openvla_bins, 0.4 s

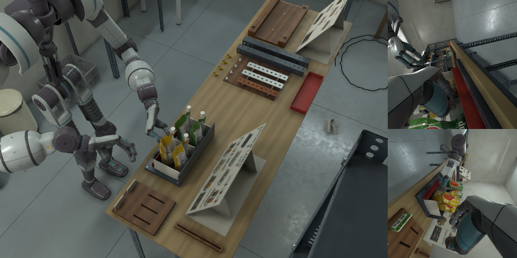R -270 135 1522, 66 74 9, 64 -63 44, 34, tips 21 31 153, 30 85 154, 5 85 154. L -110 46 1758, 80 60 -2, 50 -65 58, 0, tips 18 -50 152, 29 -67 155, 5 -70 154. Base. Camera 1499, -1 -59 -81

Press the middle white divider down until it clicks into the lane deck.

128 128 128 128 128 128 74 128 128 128 128 128 128 128 128 128 127 125 126 126 129 126 0 128 128 128 128 128 128 128 128 128 128 128 128
